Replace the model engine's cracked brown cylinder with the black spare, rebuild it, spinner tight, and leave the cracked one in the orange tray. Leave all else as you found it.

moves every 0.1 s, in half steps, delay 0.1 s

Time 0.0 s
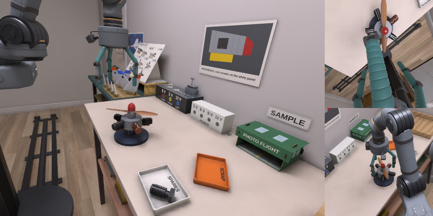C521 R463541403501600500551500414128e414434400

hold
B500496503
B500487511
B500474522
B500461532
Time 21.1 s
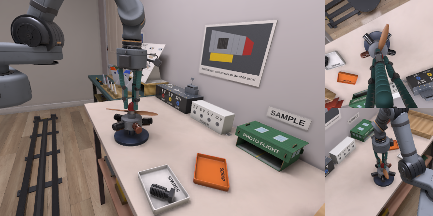C521 R480556393500600500417500555027e442437389

R500500500500380500500
R500500500500380500500
R500500500500380500500
R500500500501380502500
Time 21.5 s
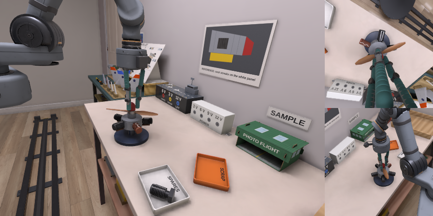C521 R480556393500600500405500470027e443436387

R500500500501380502500
R500500500500378500500
R500500500501380502500
R500500500501380502500
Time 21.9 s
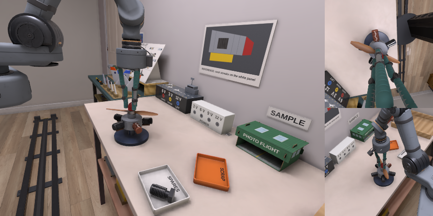C521 R480556393500600500465500407026e444436384

R500500500502380501500
R500500500501380502500
R500500500501380502500
R500500500502380501500
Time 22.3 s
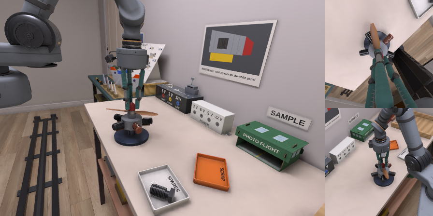C521 R480556393500600500551499414026e445436382

R500500500501380502500
R500500500501378502500
R499500498501378502500
R499500498501380502500
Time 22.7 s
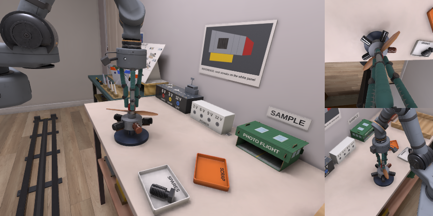C521 R480556393501600500599499486026e446436379

R499500498501380502500
R499500498501380502500
R499500498501380502500
R499500498501380502500
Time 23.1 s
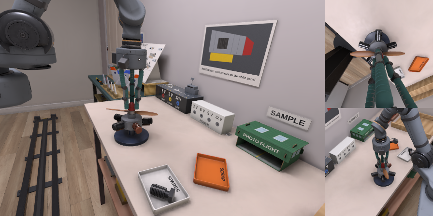C521 R480556393501600500573500569026e446436376

R499500498501380502500
R499500498500388500500
R499500498500430500500
R499500498500474500500
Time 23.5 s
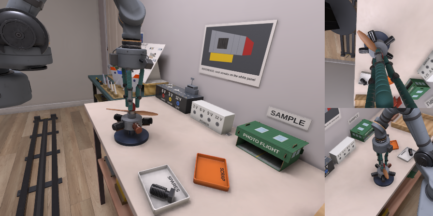C521 R480556393501600500499500600026e447437374

hold
hold
R499498498
hold
hold
R500500500500500500500
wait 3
